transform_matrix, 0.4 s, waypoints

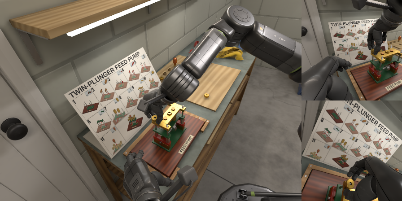R 566 -35 164, 0 0 -100, 80 -60 0, 28, tips 15 25 124, 24 68 125, 7 68 125, -10 40 65, -22 40 58. L 519 139 152, -13 -60 -79, -89 43 -18, 96, tips 15 12 123, 21 -106 124, 4 -106 125, -13 -107 122, -28 -104 102. Base. Camera 426 362 610, 26 -71 -65, -96 -28 -8
right matrix: 0.605 0.796 -0.001 0.566 0.796 -0.605 -0.002 -0.035 -0.002 0.000 -1.000 0.164; gripper: 0.028; thumb: 0.015 0.025 0.124; index: 0.024 0.068 0.125; middle: 0.007 0.068 0.125; ring: -0.010 0.040 0.065; little: -0.022 0.040 0.058
left matrix: -0.446 -0.886 -0.130 0.519 -0.674 0.428 -0.603 0.139 0.589 -0.182 -0.787 0.152; gripper: 0.096; thumb: 0.015 0.012 0.123; index: 0.021 -0.106 0.124; middle: 0.004 -0.106 0.125; ring: -0.013 -0.107 0.122; little: -0.028 -0.104 0.102
base: 0.000 0.000 0.000

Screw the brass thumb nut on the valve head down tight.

right matrix: -0.298 0.954 0.000 0.565 0.954 0.298 0.001 -0.035 0.001 0.001 -1.000 0.164; ring: -0.010 0.040 0.066; little: -0.021 0.039 0.060
left matrix: -0.446 -0.886 -0.130 0.519 -0.675 0.428 -0.602 0.139 0.589 -0.180 -0.788 0.152
